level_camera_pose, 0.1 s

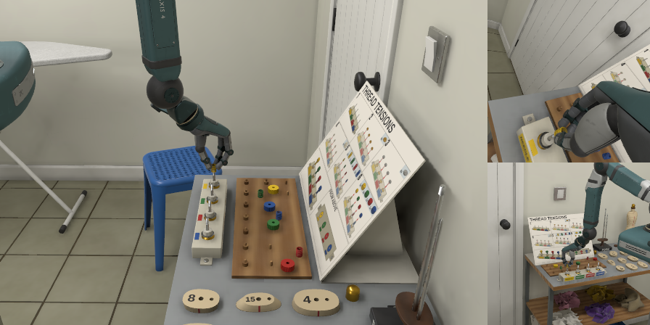R -72 523 991, 0 100 0, 86 0 50, 5, tips 15 36 124, 21 57 125, 4 55 125. Camera 615, 0 46 89, 100 0 0
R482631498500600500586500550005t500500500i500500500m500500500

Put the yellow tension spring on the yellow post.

R482633498500600500586500550000t501506498i500495498m500499499
